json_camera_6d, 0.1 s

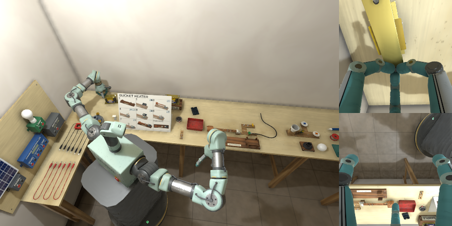R 236 273 1122, 2 64 77, -79 -46 40, 142, tips 0 -82 147, 71 41 147, -71 41 147. L -592 -151 1726, 2 64 77, 36 71 -60, 5, tips 0 11 132, 10 -5 132, -8 -6 132. Base. Camera 1300, -2 -64 -77
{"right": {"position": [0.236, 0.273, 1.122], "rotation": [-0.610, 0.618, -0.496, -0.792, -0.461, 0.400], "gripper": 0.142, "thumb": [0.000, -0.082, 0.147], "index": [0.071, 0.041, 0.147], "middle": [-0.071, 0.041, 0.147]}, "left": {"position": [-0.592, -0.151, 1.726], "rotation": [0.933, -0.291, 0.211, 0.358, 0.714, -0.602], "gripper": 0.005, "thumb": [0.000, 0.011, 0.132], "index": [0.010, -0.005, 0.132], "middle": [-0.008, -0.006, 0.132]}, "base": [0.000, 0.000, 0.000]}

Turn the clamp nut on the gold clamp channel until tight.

{"right": {"position": [0.237, 0.273, 1.122], "rotation": [-0.610, 0.618, -0.497, -0.792, -0.461, 0.399], "gripper": 0.142, "thumb": [0.000, -0.082, 0.147], "index": [0.071, 0.041, 0.147], "middle": [-0.071, 0.041, 0.147]}, "left": {"position": [-0.592, -0.151, 1.726], "rotation": [0.713, -0.551, 0.433, 0.701, 0.539, -0.467], "gripper": 0.010, "thumb": [0.000, 0.014, 0.132], "index": [0.013, -0.007, 0.132], "middle": [-0.011, -0.008, 0.132]}, "base": [0.000, 0.000, 0.000]}
